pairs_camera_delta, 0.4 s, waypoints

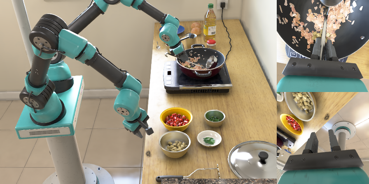R 13 162 1415, 31 63 71, -63 70 -34, 32. L 267 -197 1944, 56 66 51, 2 60 -80, 15. Camera 1098, -8 -83 -55

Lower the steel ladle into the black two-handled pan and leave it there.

R: position x=+0 y=-1 z=+0 rotation rx=+0.2 ry=+0.1 rz=-0.2 | L: position x=+0 y=+3 z=+2 rotation rx=+0.1 ry=+0.1 rz=-0.2 grip=-15
